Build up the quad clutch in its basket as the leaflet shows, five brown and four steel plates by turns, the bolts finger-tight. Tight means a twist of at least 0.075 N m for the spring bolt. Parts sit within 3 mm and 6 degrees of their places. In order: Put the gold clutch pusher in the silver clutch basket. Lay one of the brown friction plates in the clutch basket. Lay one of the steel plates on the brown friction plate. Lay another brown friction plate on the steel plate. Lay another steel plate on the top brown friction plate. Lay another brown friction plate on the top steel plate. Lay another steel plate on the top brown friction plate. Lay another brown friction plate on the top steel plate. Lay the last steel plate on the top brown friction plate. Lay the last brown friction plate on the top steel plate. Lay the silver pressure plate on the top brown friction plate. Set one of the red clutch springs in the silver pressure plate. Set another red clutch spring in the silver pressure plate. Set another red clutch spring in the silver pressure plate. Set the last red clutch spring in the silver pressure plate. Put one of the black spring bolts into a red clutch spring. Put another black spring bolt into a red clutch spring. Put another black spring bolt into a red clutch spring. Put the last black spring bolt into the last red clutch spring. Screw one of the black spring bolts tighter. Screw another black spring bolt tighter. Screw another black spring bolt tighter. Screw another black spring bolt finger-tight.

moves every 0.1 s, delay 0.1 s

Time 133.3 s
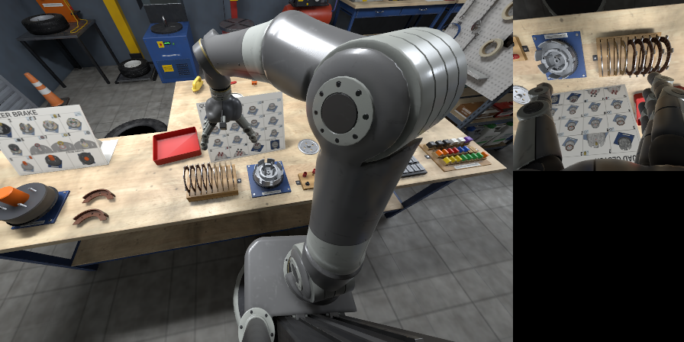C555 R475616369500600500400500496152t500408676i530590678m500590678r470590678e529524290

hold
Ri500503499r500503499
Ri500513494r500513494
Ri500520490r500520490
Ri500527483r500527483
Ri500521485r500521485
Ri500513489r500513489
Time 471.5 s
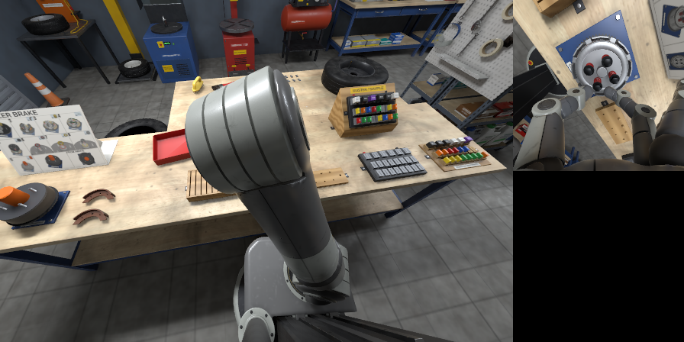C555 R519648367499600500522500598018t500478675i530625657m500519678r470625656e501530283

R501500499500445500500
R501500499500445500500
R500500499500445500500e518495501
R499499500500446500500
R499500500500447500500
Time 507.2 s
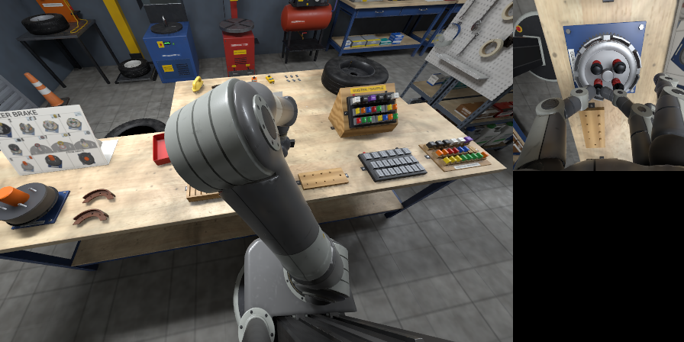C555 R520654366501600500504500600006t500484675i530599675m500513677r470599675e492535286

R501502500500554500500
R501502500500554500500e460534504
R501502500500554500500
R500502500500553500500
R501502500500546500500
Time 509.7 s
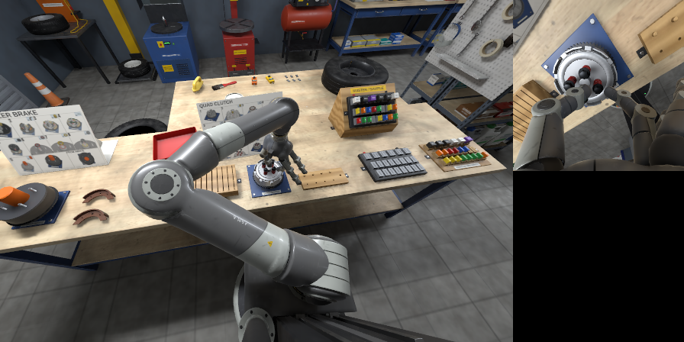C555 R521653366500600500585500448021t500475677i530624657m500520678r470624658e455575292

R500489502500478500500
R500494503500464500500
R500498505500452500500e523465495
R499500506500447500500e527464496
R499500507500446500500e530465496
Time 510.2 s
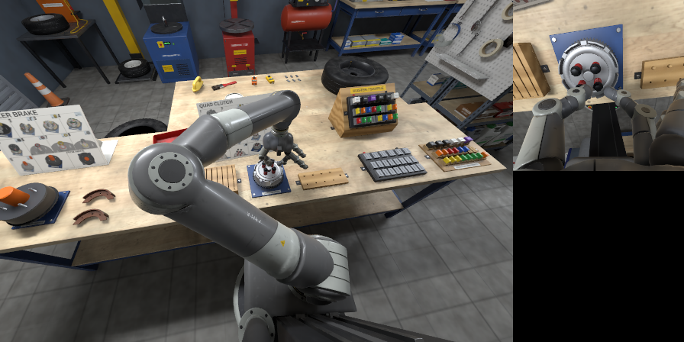C555 R520649368500600500600500509019t500478676i530624657m500520678r470624657e463561289

R499499507500447500500e532466498
R499499508500447500500e534468499
R498500508501447500500e535471500
R498500508501447500500e535474501
R498499507500446500500e535477502
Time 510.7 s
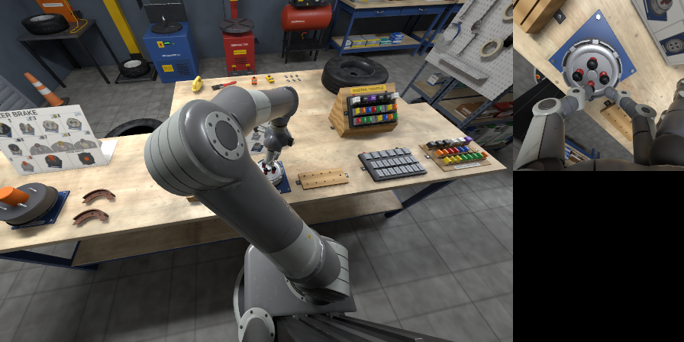C555 R519649372500600500543500590019t500478676i530624657m500520678r470624657e482542288

R499499507500447500500e534481503
R499500506501447500500e532484503
R499500504501447500500e529487503
R499500503500447500500
R499500502500448500500
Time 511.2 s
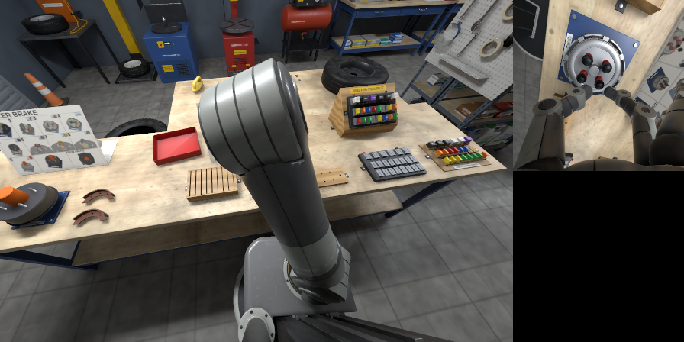C555 R518649375500600500436500577019t500478676i530625657m500520678r470624657e503531291

R500499501501457500500
R500499500500469500500
R500500500500483500500
hold
hold
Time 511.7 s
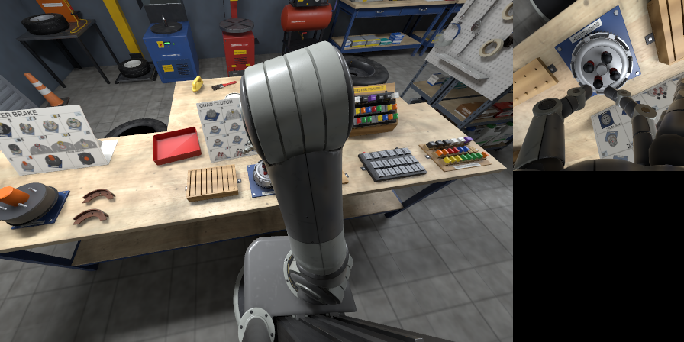C555 R518649376500600500407500536019t500478676i530625657m500520678r470624657e510529291

hold
R500507500500498499500e493503503
R500514500500496499500e490505507
R499514500
R500509500500499500500t500505500m500496500
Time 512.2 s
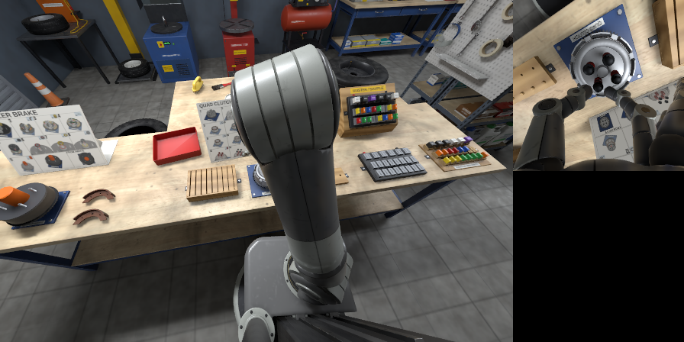C555 R518653376501600500406501533019t500478676i530625657m500520678r470624657e508530293

Rt500506500m500495500
R501501500t500506500m500495500
Rt500503500m500495500
Rt500504498m500495498
Rt500511495i500495504m500484493r500497502
Rt500517492i500493506m500475487r500493506
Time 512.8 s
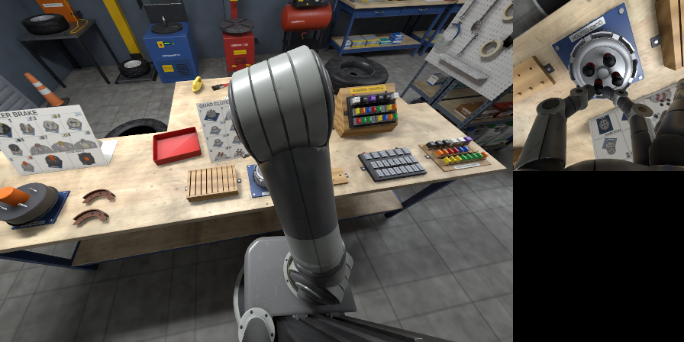C555 R518654376501600500405501532009t500482676i530624657m500515678r470624657e507530294

Rt500519491i500492506m500473486r500493506
R500500500500502500500i500492506m500475488r500492506
R500500500500511500500t500519492i500492506r500492506
R500500500500523500500i500492505r500492506
R500500501500536500500i500492505r500492505e483507499
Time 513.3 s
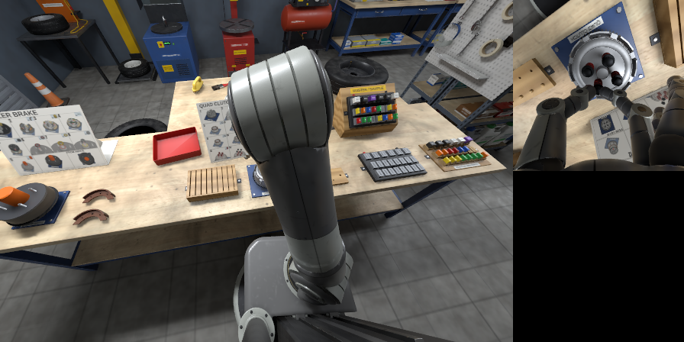C555 R518654376500600500408500539005t500483676i530614666m500512676r470614666e507531294

R500501501500547500500t500519491i500492505r500493505
R500501500500551500500i500492505
R500501500500551500500i500492505r500496502e471514499
R500501500500552500500i500492504r500501499
R500501500500552499500
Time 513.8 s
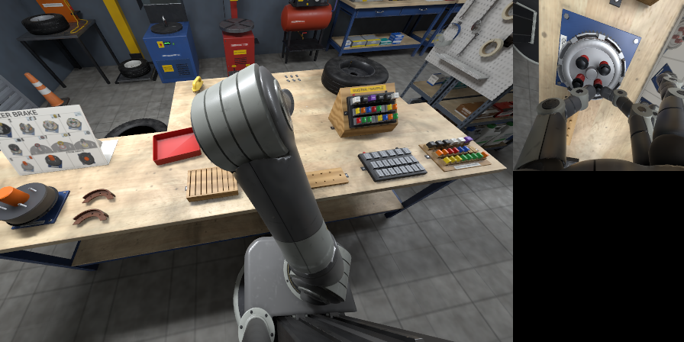C555 R518654376500600500479500598006t500483676i530600674m500513677r470604673e491538293

R501501500500551500500r500498501e466523502
R501501500500551500500
R501502500500552500500
R501502500500552500500e468531504
R500502500500552500500i500498501r500498501
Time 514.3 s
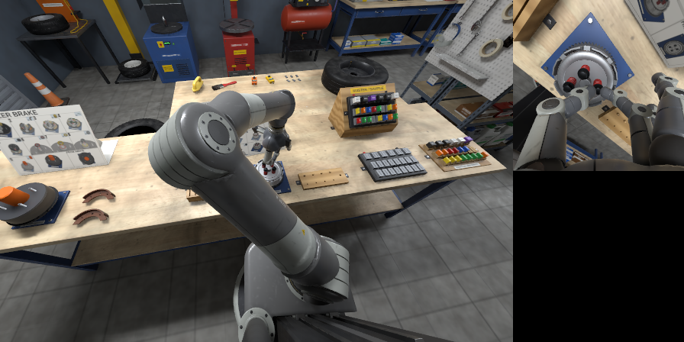C555 R519654376500600500563500577006t500483676i530596676m500513677r470603673e477548294

R500502500500552500500
R501502500500552500500e473537507
R501502500500550500500r500498501
R500502500500543500500
R501502500500535500500
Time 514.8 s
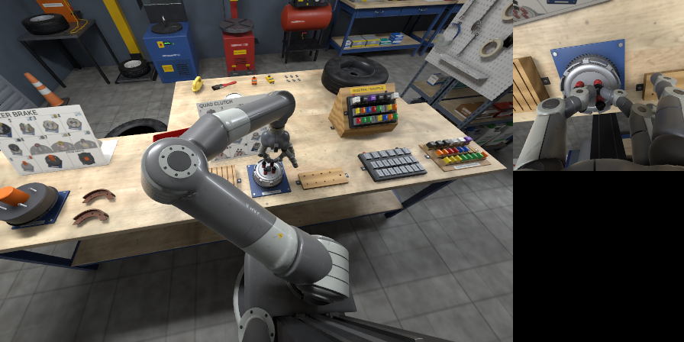C555 R519654376501600500598500481006t500484675i530594677m500513677r470600674e460570297

R501502500500530500500
R500502500499527500500e491523507
R501502500499525500500
R501503500500523500500
R500503499500521500500t500514494m500477489r500499500
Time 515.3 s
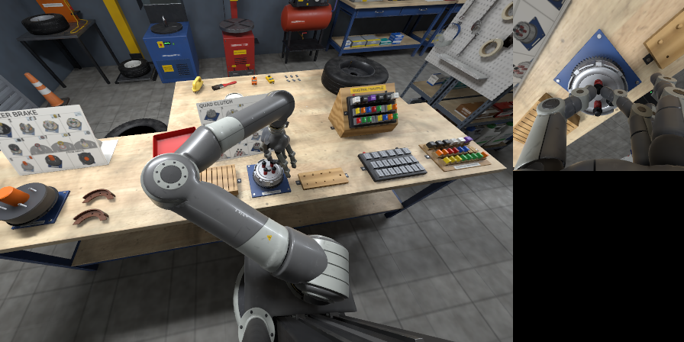C555 R519653376501600500577499437004t500485674i530594677m500513677r470600675e456579299

R499506500499519501500t500505498i500503499m500486494r500500499
R499506500499514501500t500505499i500505498
R499507500499510500500t500506498i500505497m500485493
R499507500499505500500m500484493
Rm500483492r500501500
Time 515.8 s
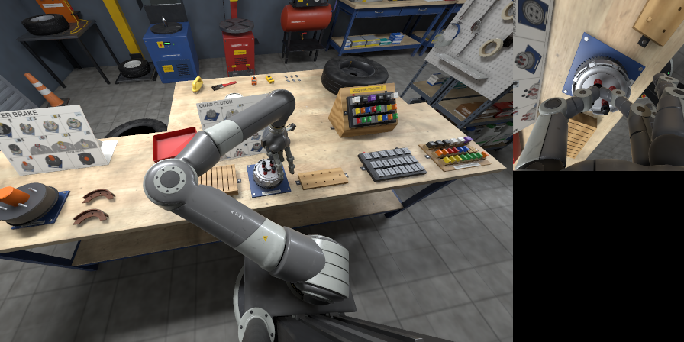C555 R519653376501600500554500416000t500491672i530598675m500509675r470599674e454585301

Rt500502499i500507496m500489495r500507496
Rt500494502i500518489m500501500r500515491
Rt500488504i500518489m500509503r500516490
Rt500487504i500515490m500511503r500515489
Rt500485505i500510492m500511503r500512491
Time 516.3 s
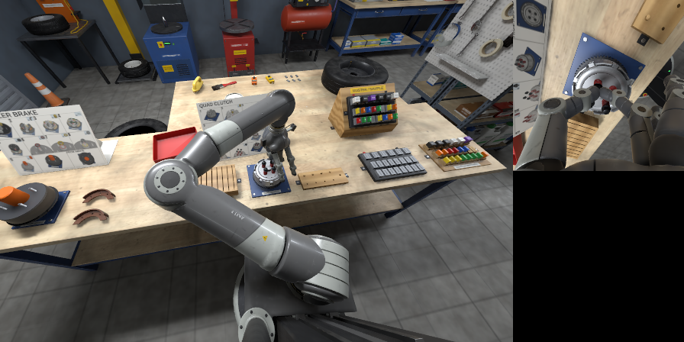C555 R519653376501600500553500415000t500490672i530615665m500511676r470613666e454585301

Rt500485505m500505501
R501502499500500500500m500501500
R501498499t500499500m500499500
R500493500t500503499
R499488500500498500500t500504499
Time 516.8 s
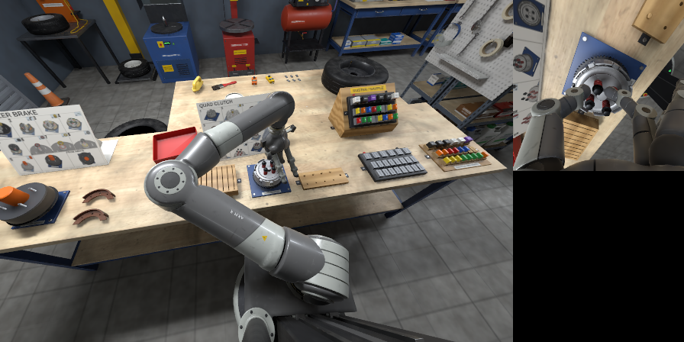C555 R519654375500600500553500415023t500474677i530624657m500520678r470624657e454586301

R500487499500489500500
R499489498500477500500
R498494497500462500500
R497498495500450500500e513464485
R496500493500446500500
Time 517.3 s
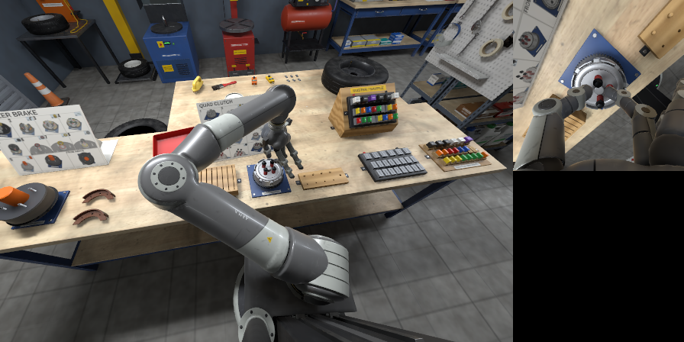C555 R518649374500600500585500447019t500478676i530625657m500520678r470624657e459570295

R495500492500446500500
R494500492500446499500
R493500492500446499500
R493500491500446500500e528465483
R494499491500446500500
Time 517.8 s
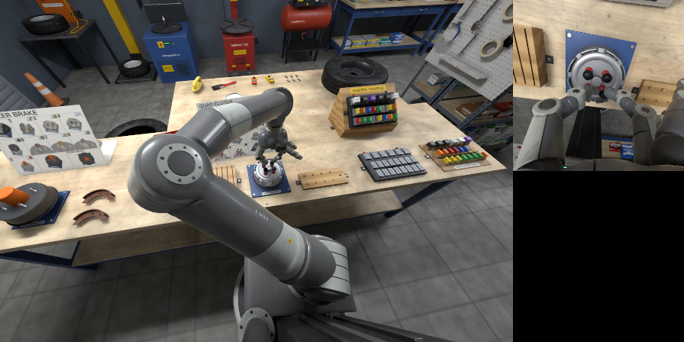C555 R515649371500600500593500538019t500478676i530625657m500520678r470624657e469553287

R494499492500446500500
R493500492500446500500
R494500493500446499500e537474492
R495500494500446499500e536478495
R497500496500446500500e537480499
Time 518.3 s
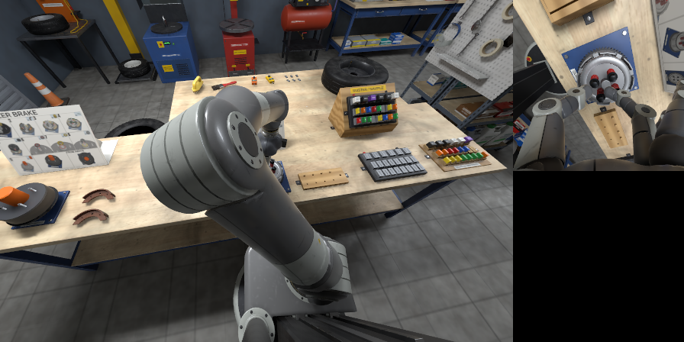C555 R511649366500600500513500599019t500478676i530625657m500520678r470624658e489535280

R499499497499446500500
R499499498499446500500
R499500500500448500500e527491503
R500500500500458500500
R500500499500470500500
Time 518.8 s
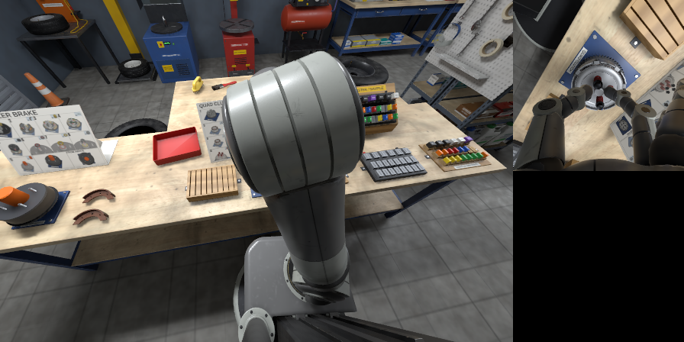C555 R510649365500600500416500555019t500478676i530625657m500520678r470624658e510526281

R500500500500485500500
R500500500500496500500
hold
hold
R501507500500497500500
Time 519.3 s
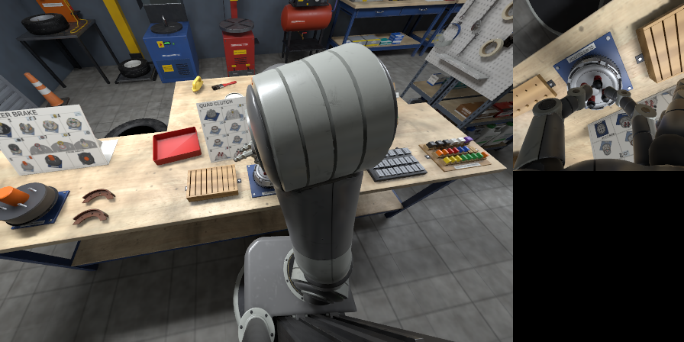C555 R510648365500600500407500536019t500478676i530625657m500520678r470624658e512526282

R500514500500493500500
R500514501500495500500
R500509500t500505500m500496500
R501504500500500500500m500495500
Rt500505500m500495500
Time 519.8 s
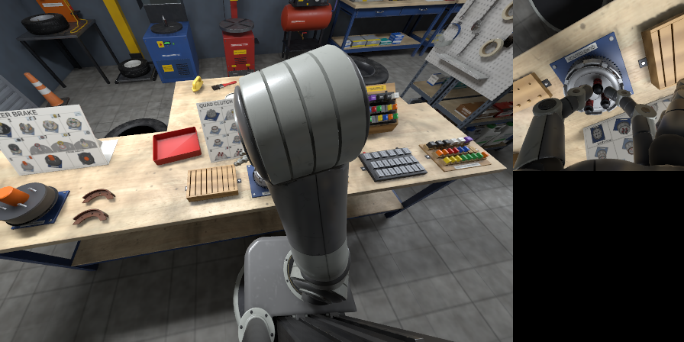C555 R510654365500600500405500530017t500479676i530625657m500519678r470624658e509527284

Rt500501500m500495500
Rt500506498i500498502m500492497r500499501
Ri500496503r500498502
R500500500500502500500t500508498i500496503m500492497r500497503
R500500500500511500500i500496503r500497503
R500500500500523500500i500496504e488503498
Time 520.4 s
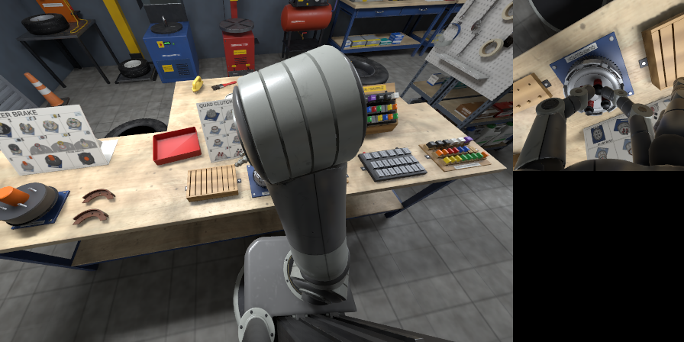C555 R510654365500600500405500531009t500482676i530621660m500514678r470622659e509527285

R500500500500536500500t500507497i500495504m500492497r500498502
R500501501500547499500t500508496i500495504m500490496r500498501e475509497
R500501501500552500500e469512496
R500500500500552500500t500509497i500497502m500489496r500498502
R500500500500552500500i500497502r500494504
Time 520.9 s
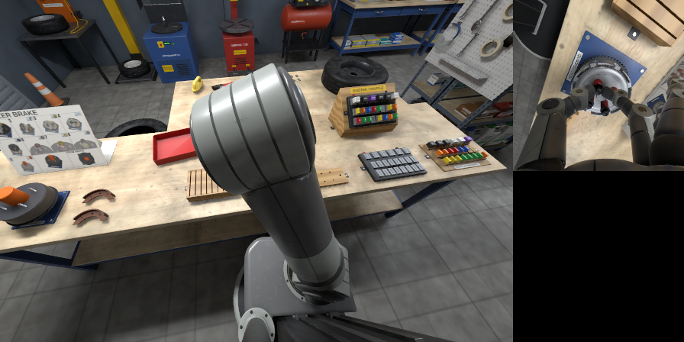C555 R511654365500600500459500591008t500482676i530615665m500514678r470618663e495532283

R501501500500552499500e462521497
R500501500500552499500t500510496i500497502m500487495r500496503
R500501500500551500500t500511495i500496502m500486494r500496503e461528499
R501501500500551500500t500512495i500496502m500485494r500496503
R501501500500552500500t500512495i500497502m500483493
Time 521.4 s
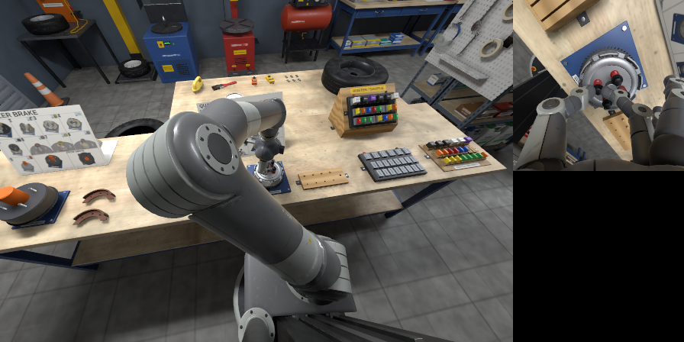C555 R511654365500600500546500589008t500483676i530610668m500514678r470612667e478543281

R501501500500552500500t500513495i500497502m500482493r500497501
R501501500500552500500e469537505
R501501500500552500500t500515494i500497502m500480492r500497502
R500501500500550500500t500515493i500497502m500480491r500496502
R501501500499543500500t500516493i500496502m500478490r500495503
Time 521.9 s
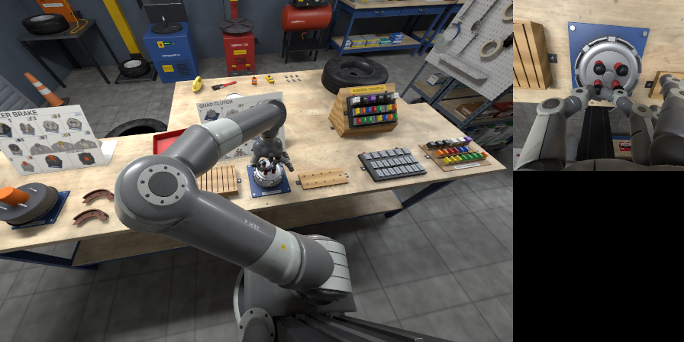C555 R511654365501600500600499499007t500483676i530605671m500514678r470606670e458566283

R501501500499535501500e485528507
R501501500500530501500t500517492i500496502m500476488r500497502
R501501499500527500500i500497502m500475488r500496502
R501501499500525500500t500518491i500496502m500474487r500496502
R501501499500523500500
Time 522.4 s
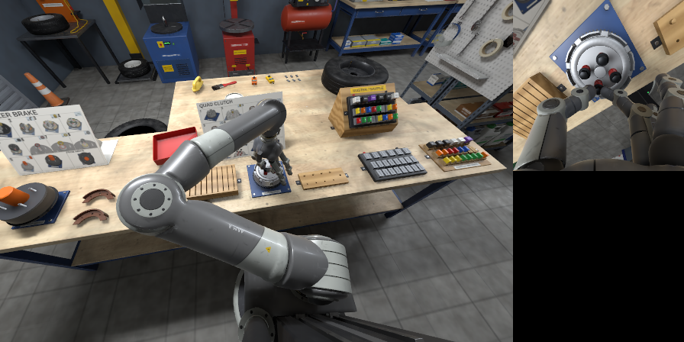C555 R511654365501600500583499444006t500484676i530600674m500514678r470601674e452577285

R501501499500521500500t500519491i500496501m500473486r500497501
R501501499499518501500
R501501499499514501500i500498501r500497501
R501502499500510500500
R500502499500506500500
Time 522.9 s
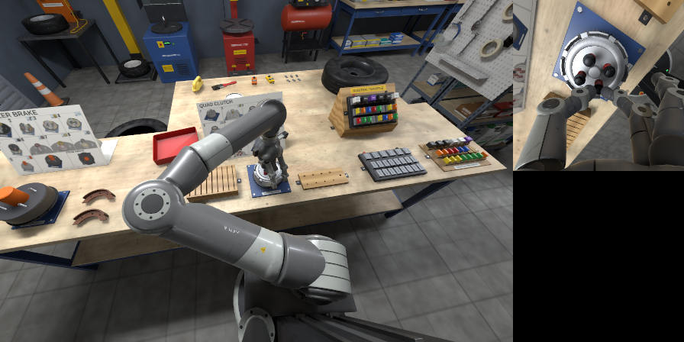C555 R511654364500600500557500418007t500484675i530595675m500514678r470596675e450585287

R500502499499502500500t500514494m500478490
Rt500505498m500492497
Rt500499500m500501500r500501500
Rt500498500m500502500
Rt500497500m500502500
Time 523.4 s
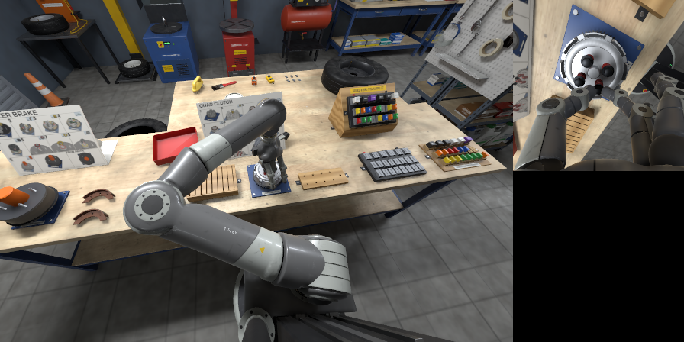C555 R511654365500600500552500415010t500483675i530595676m500516678r470596676e449586287

Rt500497500m500502500r500499500
hold
Rt500498500
R500499500t500499500
R500493500
R501488500500499500500i500513493r500512494
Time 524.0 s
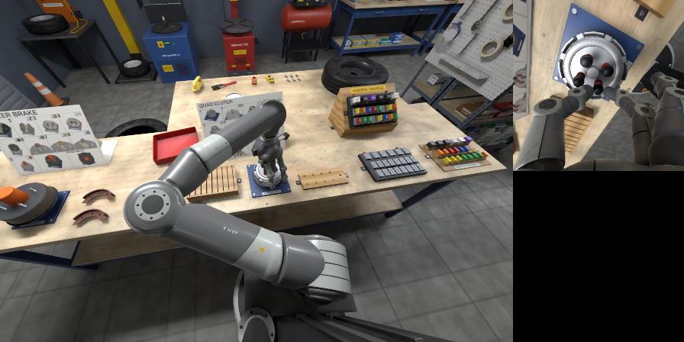C555 R511654364500600500553499415016t500479675i530595676m500519678r470595676e449586287

R503487503500492500500i500517491r500517491
R506490507500484500500t500499500i500517490r500521488
R509495512500475500500i500515489m500501500r500517488
R511499515500469500500i500513490r500512491
R512500516500473500500
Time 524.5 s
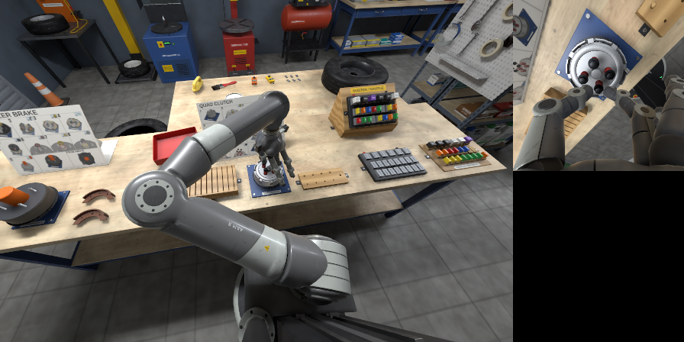C555 R513649367500600500571499430017t500479675i530614665m500519678r470619662e454577289

R512499516501480500500i500505496
R510499513501489500500i500502498r500503497
R507500509
R504500504i500501499r500502498
R501500501r500504496
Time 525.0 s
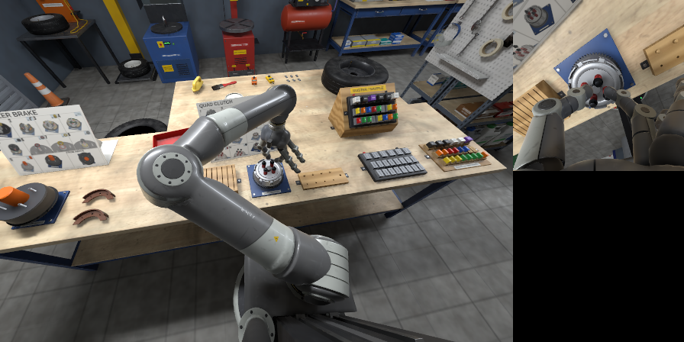C555 R519649375500600500590500456018t500478675i530624657m500520678r470622659e460569296

Rr500504496
hold
R500501500r500504496
R499507500
R499514500
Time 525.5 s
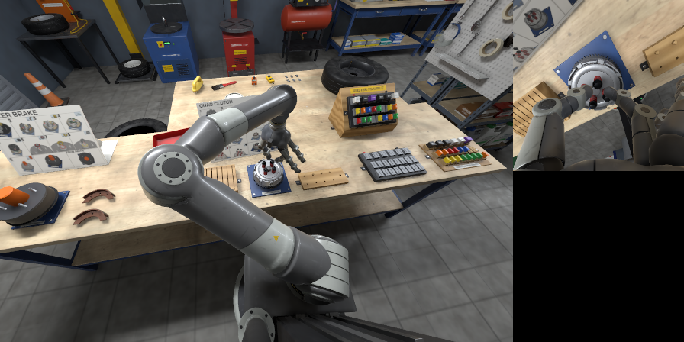C555 R519649375500600500589500455018t500478675i530624657m500520678r470622660e460569296

R499514500e495511503
R500509500t500503501m500495500r500503497
Rt500504501m500494500
Rt500505500
Rt500506500m500499500
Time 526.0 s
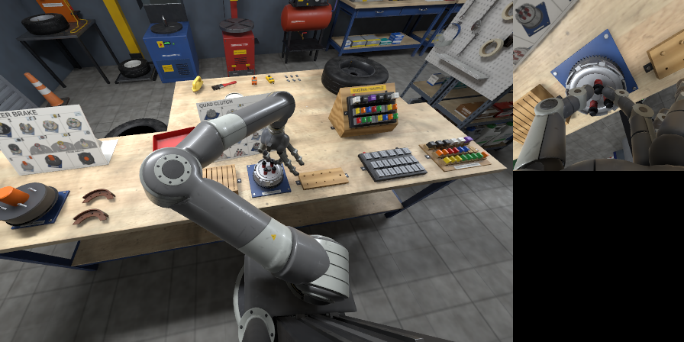C555 R519654375500600500589500455012t500481676i530624657m500516679r470621660e459573297

Rt500504498i500500501m500493497r500503497
Rt500505498i500496503m500490496r500501499
Rt500505497i500494505m500489496r500500499
Rt500506498i500494505r500500499
Rm500491497r500501499
Ri500496503
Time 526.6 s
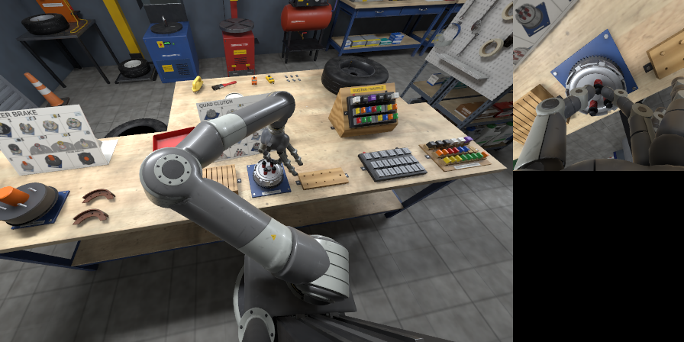C555 R519654375500600500589500455009t500482676i530619662m500514678r470616664e459573297

hold
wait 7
R500501500500501500500
R500501500500509500500
R500500500500518500500
R500500500500522501500
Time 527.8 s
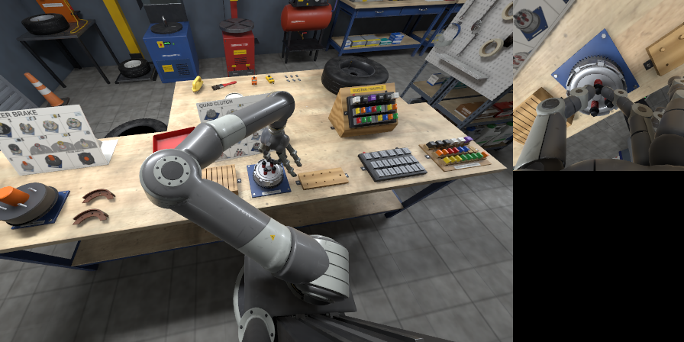C555 R518654375500600500585500447009t500482676i530616664m500514678r470616665e458574298

R500501500501523501500
R500501500500521500500t500507497i500498502m500489496r500503498
R500501500500518500500
R501501500500514500500t500509496i500496503m500487495r500501499
R501501500500510500500m500485494
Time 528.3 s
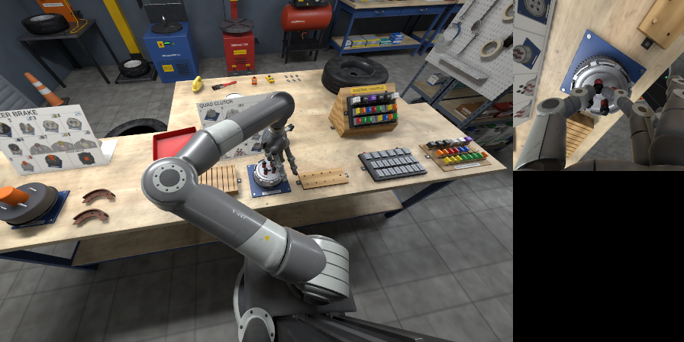C555 R518654375500600500557500418009t500482676i530614666m500515678r470618663e455583299

R501501501500506500500t500510496i500496502m500485494r500498502
R502500501t500508497i500498501m500488496
Rt500503499i500501500m500496499r500499500
Rt500499500i500503499m500501500r500501499
Rt500498500m500502500
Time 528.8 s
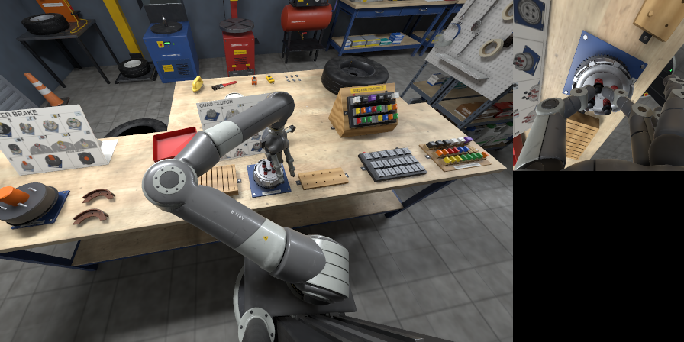C555 R518654375500600500552500415010t500482676i530612667m500515678r470613666e454584300

Rt500497500m500503500r500505496
Rt500497500i500501499m500503500
Ri500502498
Rm500502500
Ri500503497r500505496
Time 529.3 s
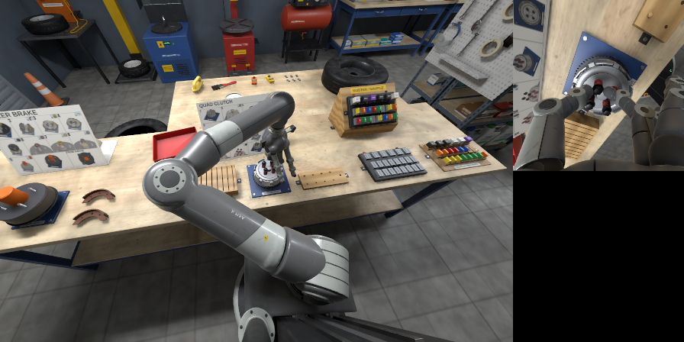C555 R519654375500600500552500415018t500478676i530614665m500519679r470614666e454584300

Ri500503498
Rr500505496
hold
hold
R500493499
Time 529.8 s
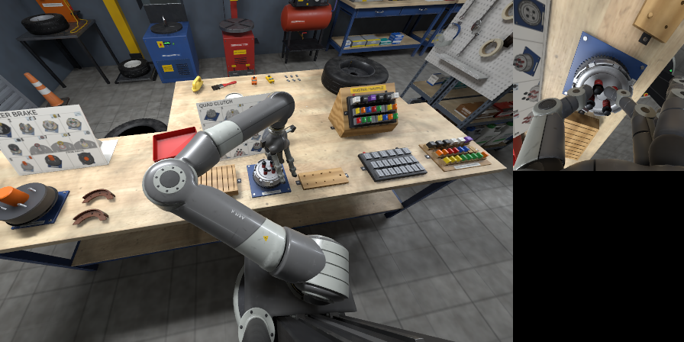C555 R519654375500600500553500415018t500478676i530618663m500519678r470619662e454584300

R500485499500498500500
R500477499500488500500i500502498r500502498
R500473499499475500500i500504496r500504497
R499474498499461500500i500506495r500505496e518457486
R498479497500450500500t500497500m500503500e522454482
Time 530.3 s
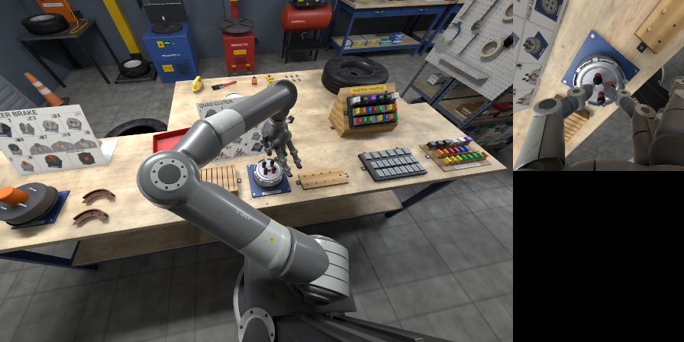C555 R518643375500600500574500432019t500478676i530620661m500520679r470621661e458574297

R497482496500446500500t500488500i500503497m500512500
R497482496500445500500t500485500i500501499m500515500r500502498
R497482496500445500500i500502498
R496483495500445500500
R496489495500445500500r500503497
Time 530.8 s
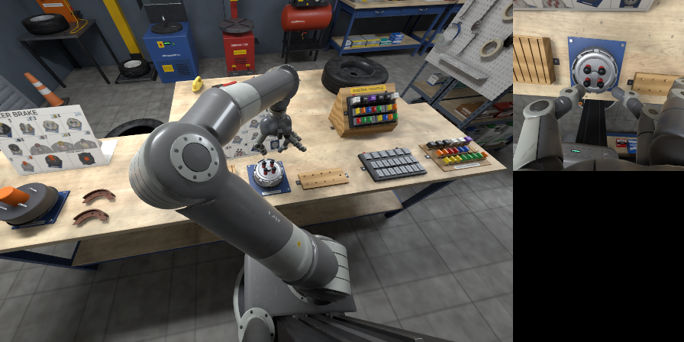C555 R517634373500600500595500530046t500464676i530622659m500534679r470622659e474548286

R497496495500445500500e540470487
R497500496500445500500
R497500497500447500500
R498499498500457500500
R499500498500470500500
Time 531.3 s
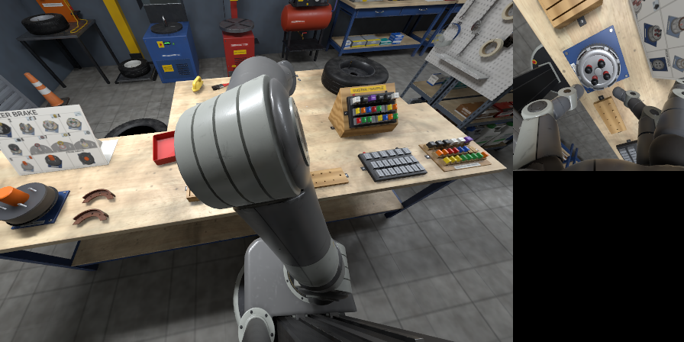C555 R515632370500600500516500599049t500463676i530623659m500535679r470622659e502529279

R498500499500484500500
hold
hold
hold
R501503501500512499500t500509500i500502498m500490500r500503498e486505501
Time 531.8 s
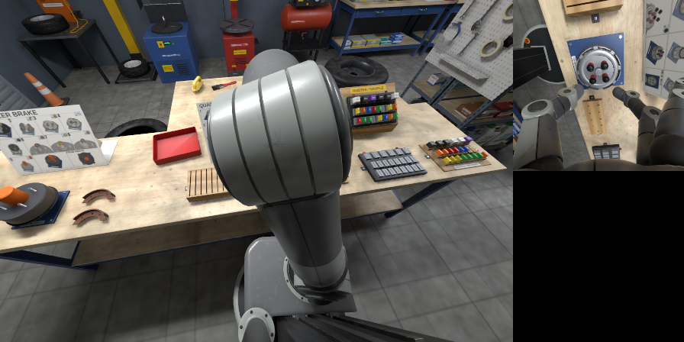C555 R514632370500600500502500600049t500463676i530623659m500535679r470622659e505527278

R502506502500524499500t500513500m500487500
R502510503500537500500t500513500m500487500e465517506
R504513504500548500500t500504499i500502498m500494498r500501499
R505516505500552500500t500512496i500499500m500481493r500496504
R504518505501552500500t500503499i500502498m500495499r500501500
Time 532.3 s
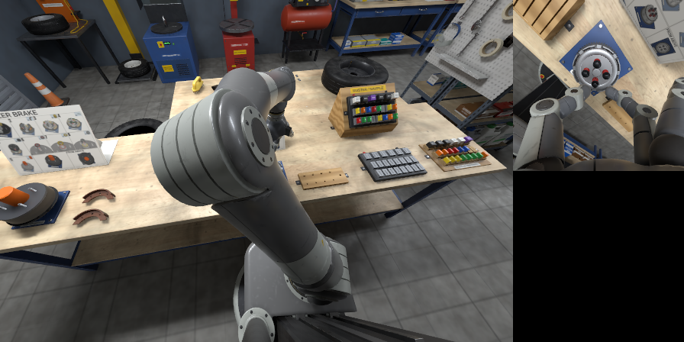C555 R516636372500600499562500579023t500475676i530622660m500521677r470624657e490535282

R505518505501552500500t500511497i500501499m500486496r500496503
R505518505500552500500t500499501i500506495m500507503r500502498e461540519
R505517505500552500500t500498502i500505496e464543520
R504515505501550500500i500505496r500505496e470542517
R503510503501540500500r500505496e478534513
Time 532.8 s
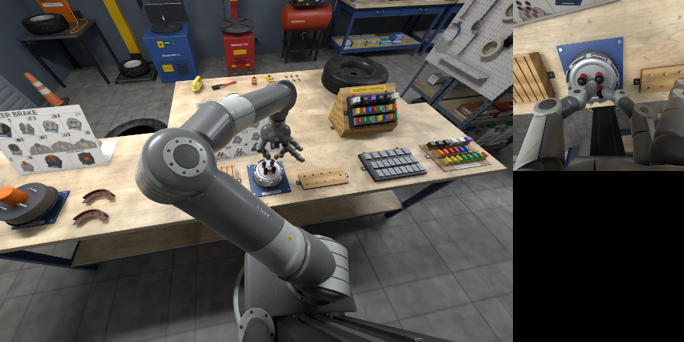C555 R519647375500600500598500481016t500479675i530624658m500518677r470622659e466560293

R502506502500528500500r500503498
R501504501500515500500
Ri500502498
hold
hold
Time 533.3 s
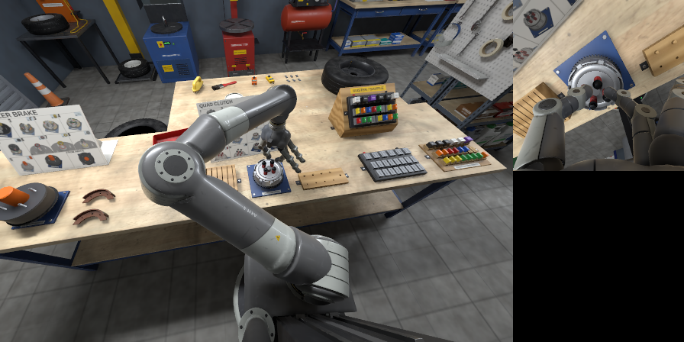C555 R519649375500600500589500455018t500478676i530623659m500519678r470624657e462567296

R500506499i500503497
R499512499500499501500
R500512500
R500508500t500505500i500502498m500497501
R500504499m500496501
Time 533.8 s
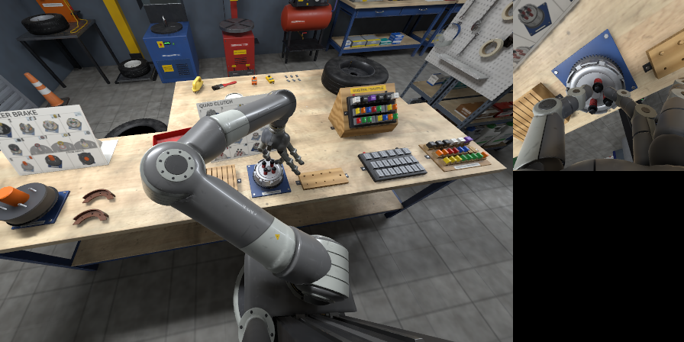C555 R519654375500600500590500456017t500479676i530622659m500519678r470625657e461568297

Rt500505500m500495500
Rt500500499m500494500
Rm500494500
Rt500506498m500493497r500499501
Rt500514495i500499500m500484492r500494505
Rt500520492i500496504m500475486r500493506
